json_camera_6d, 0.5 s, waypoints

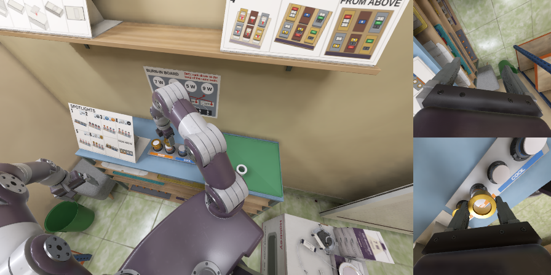R -220 15 849, 1 61 79, 66 60 -46, 59. L -569 247 674, 0 61 80, -74 53 -41, 94. Base. Head -42 53. Camera 817, 0 -60 -80
{"right": {"position": [-0.220, 0.015, 0.849], "rotation": [0.754, -0.525, 0.396, 0.657, 0.596, -0.461], "gripper": 0.059}, "left": {"position": [-0.569, 0.247, 0.674], "rotation": [0.673, 0.590, -0.447, -0.740, 0.535, -0.408], "gripper": 0.094}, "base": [0.000, 0.000, 0.000], "head": [-0.738, 0.921]}

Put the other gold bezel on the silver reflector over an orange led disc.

{"right": {"position": [-0.234, 0.020, 0.862], "rotation": [0.656, -0.599, 0.458, 0.754, 0.518, -0.402], "gripper": 0.050}, "left": {"position": [-0.569, 0.247, 0.674], "rotation": [0.673, 0.590, -0.446, -0.740, 0.535, -0.408], "gripper": 0.094}, "base": [0.000, 0.000, 0.000], "head": [-0.735, 0.920]}
